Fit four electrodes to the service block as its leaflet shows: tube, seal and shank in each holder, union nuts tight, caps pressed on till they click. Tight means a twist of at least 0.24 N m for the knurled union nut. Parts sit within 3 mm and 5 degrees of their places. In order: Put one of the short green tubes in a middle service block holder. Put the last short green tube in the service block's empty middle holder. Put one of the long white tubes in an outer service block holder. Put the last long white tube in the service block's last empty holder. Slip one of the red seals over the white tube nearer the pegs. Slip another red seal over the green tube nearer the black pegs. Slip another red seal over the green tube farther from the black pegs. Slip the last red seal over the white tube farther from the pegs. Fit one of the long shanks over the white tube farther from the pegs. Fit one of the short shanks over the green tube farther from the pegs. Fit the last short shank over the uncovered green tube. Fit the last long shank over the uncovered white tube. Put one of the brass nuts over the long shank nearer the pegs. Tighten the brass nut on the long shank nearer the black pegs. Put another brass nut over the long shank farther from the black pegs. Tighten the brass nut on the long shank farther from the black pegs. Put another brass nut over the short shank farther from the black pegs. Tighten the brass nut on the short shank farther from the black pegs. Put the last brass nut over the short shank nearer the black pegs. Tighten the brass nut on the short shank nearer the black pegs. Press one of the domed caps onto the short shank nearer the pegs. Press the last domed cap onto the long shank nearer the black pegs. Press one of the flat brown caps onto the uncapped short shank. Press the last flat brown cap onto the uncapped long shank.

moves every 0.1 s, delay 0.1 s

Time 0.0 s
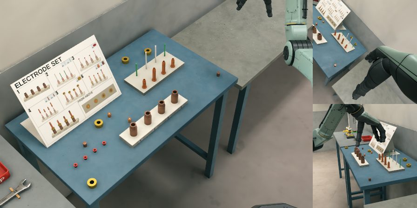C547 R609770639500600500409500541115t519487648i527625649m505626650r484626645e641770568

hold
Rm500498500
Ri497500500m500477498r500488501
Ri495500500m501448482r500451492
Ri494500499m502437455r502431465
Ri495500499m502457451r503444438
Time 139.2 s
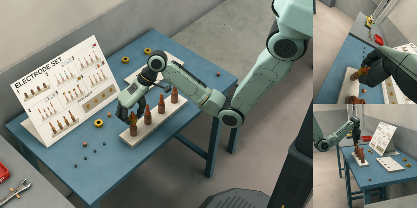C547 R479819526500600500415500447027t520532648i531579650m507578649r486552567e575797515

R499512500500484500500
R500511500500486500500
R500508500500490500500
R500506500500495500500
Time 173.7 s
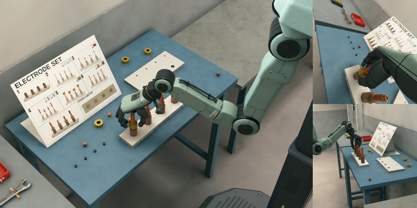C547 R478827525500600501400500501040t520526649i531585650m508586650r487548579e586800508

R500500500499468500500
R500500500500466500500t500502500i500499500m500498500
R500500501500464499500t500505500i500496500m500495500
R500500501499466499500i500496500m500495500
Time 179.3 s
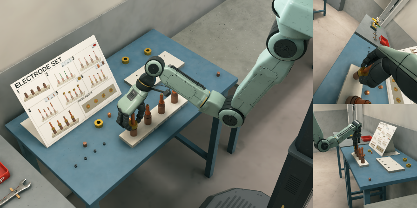C547 R478827525500600500417500445028t517531648i531579649m508578650r487548574e576798515

Rt505511498i499495499r500501497
Rt506511498r500501497
Rr500501497
R501500499500502500500t506514497i499493499m500493498
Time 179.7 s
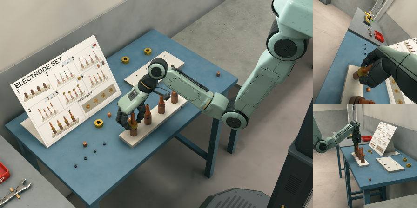C547 R478827525500600500411500454027t517532648i531579649m508577649r487549570e578798514

R501500499500508500500t507524493i498488497m499488496r500501499
R501500499500514500500t508529490i498486495m499486494
R500500499500517500500t509531490i497484495m499484494r500501500
R500500499500518500500t510530490
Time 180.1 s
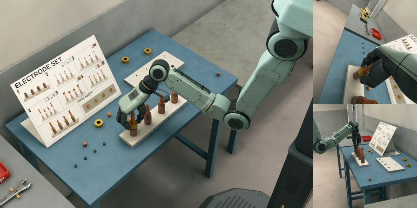C547 R478827526500600500406500465025t515533648i531578650m508576649r487551568e581799512

R500499499501518500500r499501499
R500500500501519500500t512531490
R500500500500519500500
R500499500500517500500
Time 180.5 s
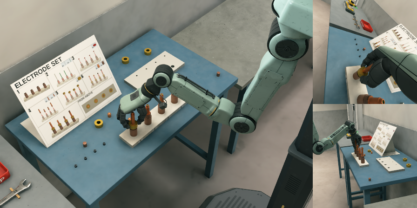C547 R478827525500600500400500491024t514533648i531577649m507575650r486552567e585800509

R499500500500511500500
Rt514531490
Rt516532489m500486494
hold
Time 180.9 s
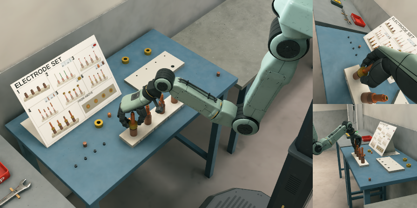C547 R478827526500600500400500507024t513533648i531577649m508575650r486552567e586800508

R500500500500502500500
R500500499500509500500
R499500499501516500500t517532489i497484495
R499500499501519500500
R499500499500519500500
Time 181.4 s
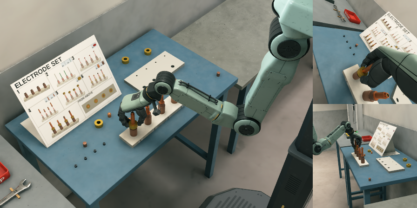C547 R478827526500600500402500521024t514533648i531577650m508575650r486552567e587800507

R499500499500519500500t518532489
R499500499500518500500t520533489
R499500499500512500500
hold
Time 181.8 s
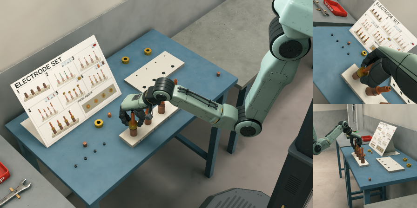C547 R479827526500600500411500545023t514533648i531578650m508573649r486552567e587801506

R498500497500502500500t520533488i497483494m499490496
hold
Rt515525492i498486496m500494497
Rt505508498i499495499m500498499
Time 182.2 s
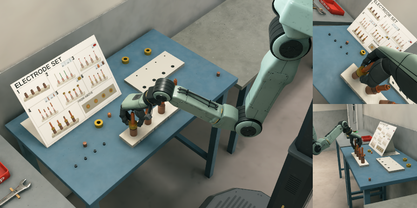C547 R479827527500600500412500547022t515533648i531578650m507571648r486552567e588801506

Rt500499500i499500500m501501500
R497500496i500501500
Rt501500500i500501500m500501500
Rt502500500i500501500m500501500
Rt502498500i500503500m500503500
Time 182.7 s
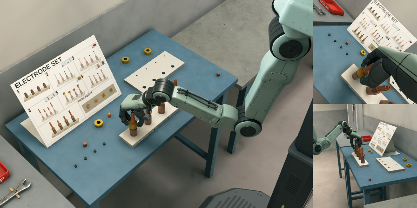C547 R478827526500600500412500547027t514530648i531580650m508574649r486552567e587801506

Rt503495500i500506500m501509500r500498503
Rt505495500i500506500m501512500r501497507
Rt504498500i500503500m501510500r501497508
R500500500500498500500m500504501r500499507
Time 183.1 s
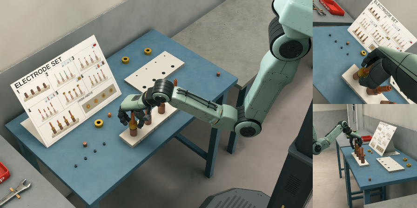C547 R478827525500600500412500547039t517526648i531585650m508583649r486550571e587800506

R501500500500489500500m500499501r500500505
R501500500500479500500t500501501
R500500500500474500500r500500502
R500500500500474500500t500501500i500497500m500498500
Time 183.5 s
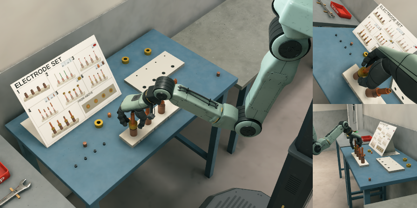C547 R478827525500600500405500531041t519526648i531586650m508586650r487549578e588801506

R500500500499474500500t500504500i500494500m500495500r500500501
R501500500499476500500t500506500i500494500m500495500
R501499501500485500500t500505500i500494500m500495500
Rt500501500i500494500m500495500
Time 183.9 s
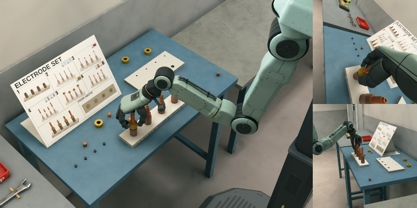C547 R478827525500600500400500492033t519529649i531581650m508581650r486549580e585800509

Rt500499500i499499500m500494500
R500500500t500505499i499497499m500499499
R500500500500502500500t501513497i499494498m499497498r500500498
R501500500500510500500t502522494i499490497m499493496r500500496
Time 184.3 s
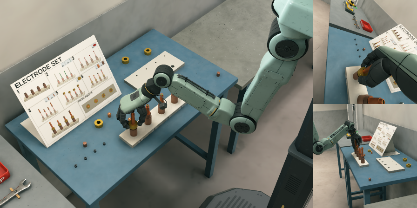C547 R478827525500600500401500488030t519529649i531579651m509578651r487549580e585800509

R500500500500518500500t502524493i498488496m499490496
R500500500500522500500r500500496
R500499500500523500500t506526492i498487496m500488495r500500497
R500499500500523500500t509529491i498486496m500487495r500500497
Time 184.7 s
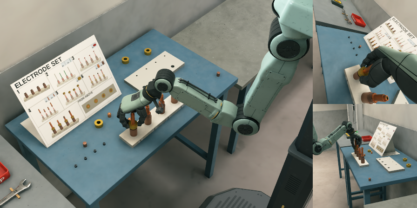C547 R479827525500600500401500511026t515532648i531578650m508578649r487549575e587800508

R500499501500523500500t511532490i497484495m500485494r500501497
R500499501501523500500t513531490m499485494r500501497
R500499500501521500500t514531490r500501497
R500499501500514500500t515531489r500501497
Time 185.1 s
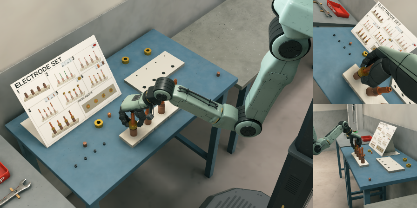C547 R478827525500600500410500544024t512533648i532576650m509578649r487550571e588801506

hold
Rt517532489r500501498
hold
R501499502500502499500t518532489m499484493r500501499
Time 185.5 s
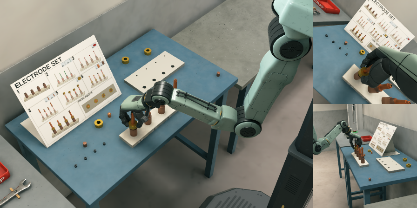C547 R478827525500600500416500554024t512533648i532575649m508579650r486551568e587800505

R501500502500509499500
R501500502500517500500
R501500502501521500500t519532489m499483493
R501500502501520499500
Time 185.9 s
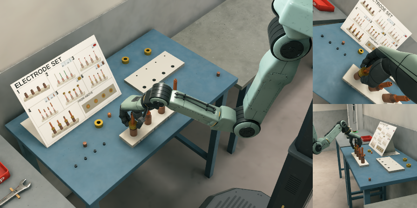C547 R478827525500600499422500563025t512533648i532575649m509580650r486552567e585800505

R501499502500513499500t521533489
hold
R499500500t520533488i496484494m499486494
Ri496483494m499488495
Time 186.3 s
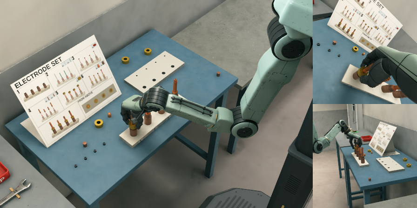C547 R479827526500600500435500576024t515533648i532577650m508576649r486552567e583800504

Rt514525493i497487496m499491497
Rt505509498i499495499m500497499
Rt500499500i501500500m501500500
Ri500501500m501501500
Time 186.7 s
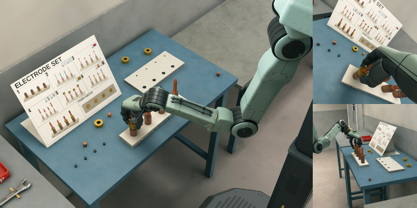C547 R479827526500600500435500576025t515532648i532577650m508576649r486552567e582800504

Rt502500500
Rt502500500i500502500m500501500
Rt502498500i500503500m500503500
Rt503495500i500506500m500508500r500499504
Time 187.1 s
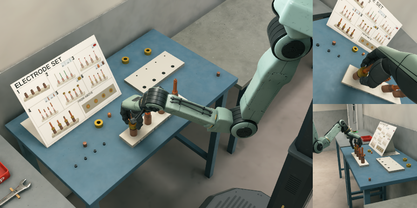C547 R479827525500600500436500577030t514529648i532579650m509578649r486552567e582800504

Rt505495500i499506500m500509500r500498506
Rt503498500m500505500r500499506
R501500500500498500500t502501500i499501500r500499507
R501500500500485500500r500499506
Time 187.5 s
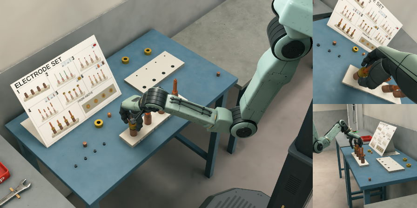C547 R478827525500600500435500576042t519525649i532586650m509586649r487550573e582800504

R500500500500472500500m500499501r500499505
R500500501500468500500
R500500501499468501500
R501500500499469501500
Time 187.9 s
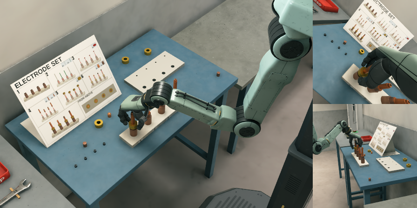C547 R478827525501600500413500550040t519526648i531586650m509586650r487549579e586800506

R501500500500469500500t500501500i500498500m500498500
R500499500500469500500t500505500i500495500m500494500
R500499500499471500500i500495500
R500500501499482501500t500504500i500495500m500494500
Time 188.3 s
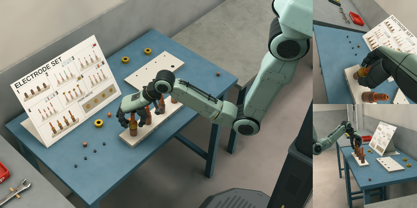C547 R479827525500600500400500504036t519528648i531583650m509583650r487549580e586800508

Rt500504500i500495500m500494500
R500500500500499500500t500499500i500497500m500500499
Rt500504499i499498499m499498498r500500499
Rt501509498i499496499m499495498r500500496
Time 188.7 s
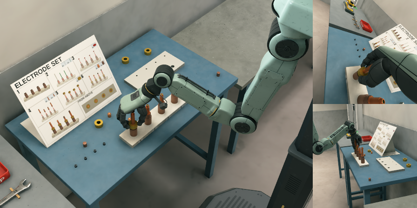C547 R478827525500600500401500488029t520530649i531579650m509578651r487549580e585800509

R500500500500502500500t501516497i499493498m500492498
R500500500500508500500t502525493i498488497m500489496r500500496
R500500500500514500500t503530490i498485495m499486494r500500497
R500500500500518500500t504530490r500500497
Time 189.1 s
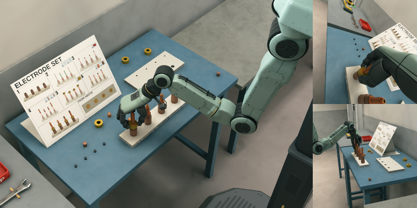C547 R478827525500600500400500493026t519532648i531578650m508577650r487549575e585800509

R500500501500519500500t506531490i498484495m499484494r500501497
R500499501500518500500t509531490i497485496r500501497
R500499501500518500500i497486496r500501497
R500500502500519500500t513532490m499482493r500501497
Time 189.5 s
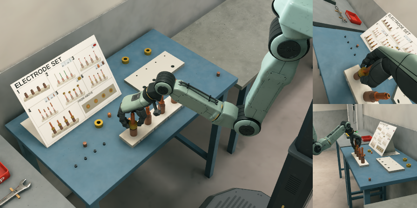C547 R478827525500600500402500519025t512533648i532575650m508578650r487550571e588801507

R501500501501518500500
R500499500501511500500t515532489i496486495m500485494r500501498
hold
Rt517531490i496485495r500501499
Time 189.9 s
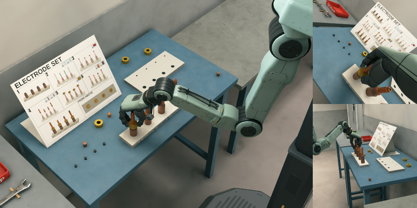C547 R478827525499600500409499541023t511533648i532576650m508576650r486551568e588801506

Rt518532489
R500500499500503499500
R500500499500509499500t519532489i497484494
R500500499500516500500
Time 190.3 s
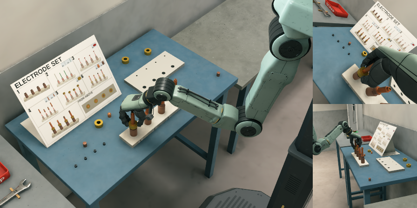C547 R478827526500600500409500542024t512533648i532577650m509576650r486552567e588801506

R500500499500519500500t521532488m498485493
R500500498500519500500
R500499499500513500500t523532488
Rt522531489i495481494m500490496
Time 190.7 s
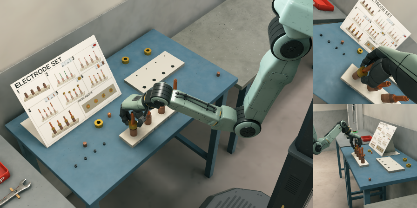C547 R479827526500600500422500563021t512535647i532578650m507573648r486552567e586800505

hold
hold
Rt515524493i498484495m500494498
Rt506508499i500495499m500498499
Rt500499500i501500500m500500499
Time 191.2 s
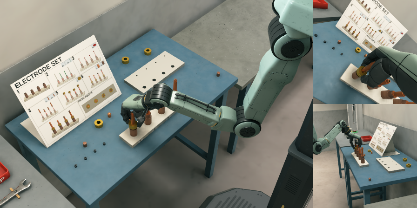C547 R479827526500600501424499565021t513535647i531579650m508572648r486552567e586800505

Ri500501500m500501500
Rt502500500
R498500497t502500500i499501500m500500499
Rt502498500i499503500m500502500
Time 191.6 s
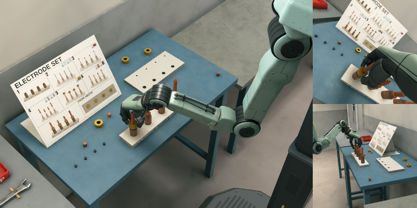C547 R479827526500600500425499566026t511532648i532580650m507574649r486552567e585800505

Rt504495500i500506500m500508500r500499504
Rt506494500i500506499m501511500r500497507
Rt506496501i500503500m501511501r500497508
Rt503499501m501504501r500499506
